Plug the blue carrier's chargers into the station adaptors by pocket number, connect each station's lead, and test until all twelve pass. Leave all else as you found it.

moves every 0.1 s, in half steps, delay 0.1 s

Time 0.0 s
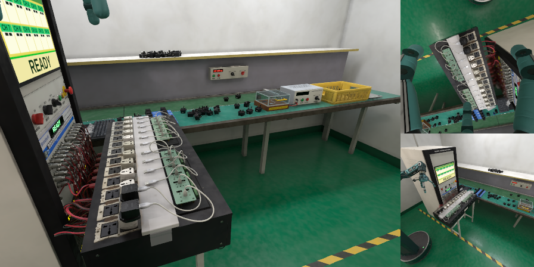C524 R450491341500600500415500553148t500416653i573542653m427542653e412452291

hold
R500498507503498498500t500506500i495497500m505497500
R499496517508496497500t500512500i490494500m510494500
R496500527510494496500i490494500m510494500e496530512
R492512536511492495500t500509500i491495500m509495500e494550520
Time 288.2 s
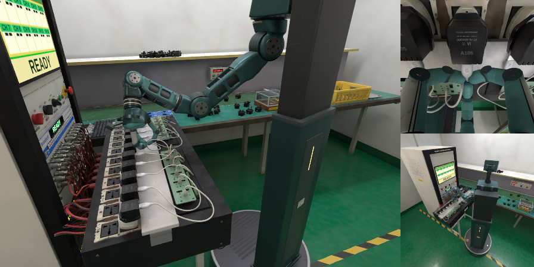C524 R446594431521598507520489597006t500488636i509505636m490506637e496562457

Rt500502499i497499498m503498498
R491498496i498499499m503498498
R496500498t500501499m502499498
R500502500i499499499
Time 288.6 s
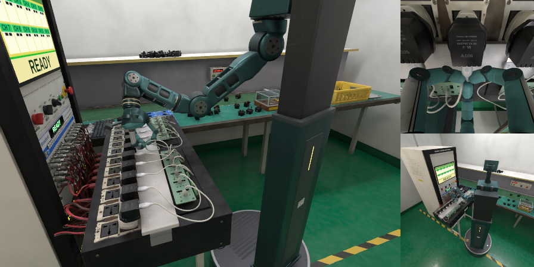C524 R445594430520598507520489597007t500488636i510506636m490506637e496562457

R500502500
Rt500501500m502499499
R500500500
Rt500502499m503498498
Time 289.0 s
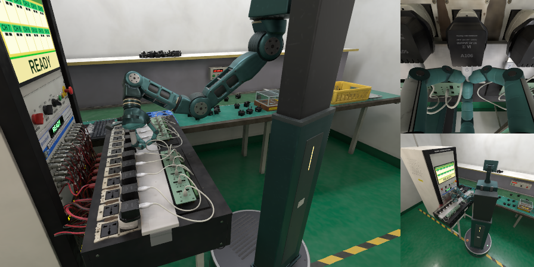C524 R446595431520598507520489597008t500487637i510506636m490506637e497563457

Rt500502499i498499499
Rt500500499i500500499m500500499
Rt500496500i504502500m496502500
Rt500493500i506504500m494504500
Rt500493500i507504500m494504500
Rt500496500
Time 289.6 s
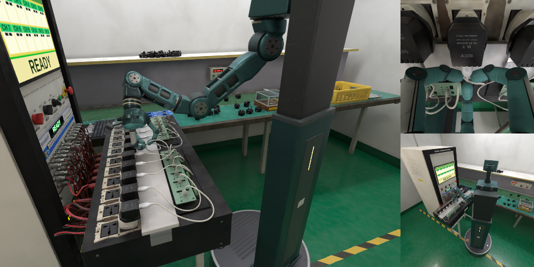C524 R445595430520598507521489597019t500482636i515509636m485509637e497563457

Ri502501500
hold
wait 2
R500498500
R500494500
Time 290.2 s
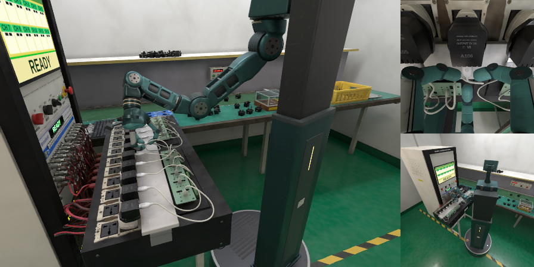C524 R446595430520598507521489597023t500480636i517510636m483510637e497563457

R503486501
R509478504498500504500
R518474505496500509500
R527480509495500518500
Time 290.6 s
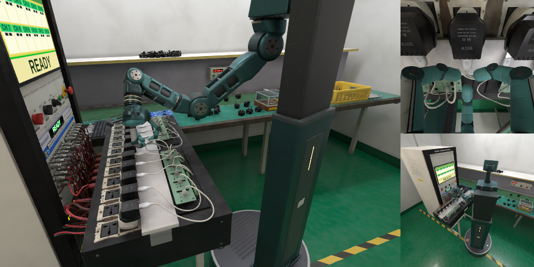C524 R447590431517598505521491597023t500480636i517510636m483510637e498564457

R534488509492500524500
R530496509492500521500
R521498508495500515500
R511500502498500508500
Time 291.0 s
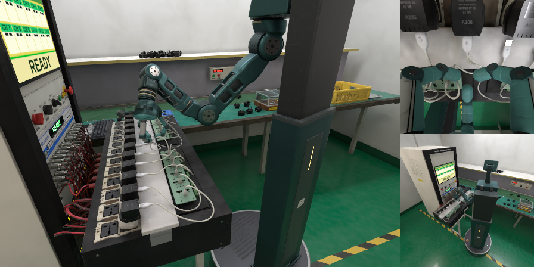C524 R453589433501600501522499598023t500480636i517510636m483510637e506573460

hold
hold
hold
hold
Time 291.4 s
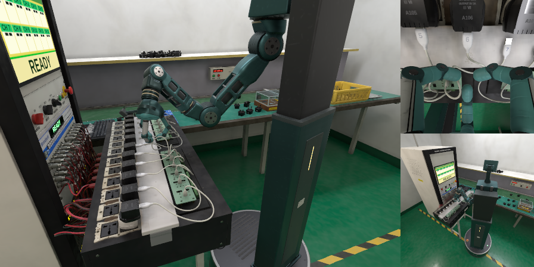C524 R453589433500600500522500598023t500480636i517510636m483510637e506574460

hold
Re504496502
R500502500e507492503
Re509490504
Re511488502
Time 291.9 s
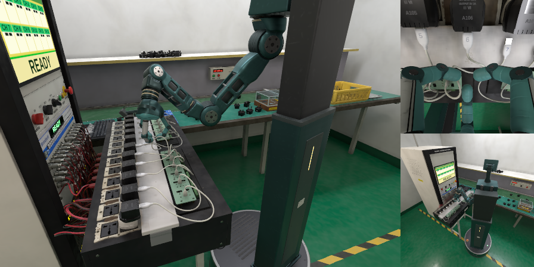C524 R453589433500600500522500598023t500480636i517510636m483510637e507572460

Re514484503
Re517480504
Re517478504
Re518476505
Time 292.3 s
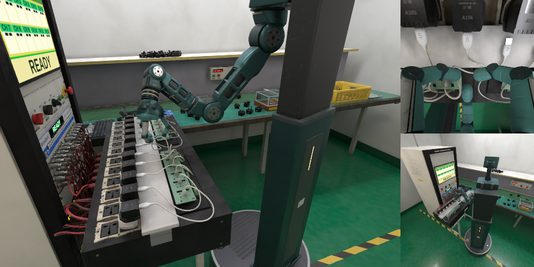C524 R453589433500600501522500598023t500480636i517510636m483510637e510568461

Re518474505
Re518472505
Re518472505
Re517470504
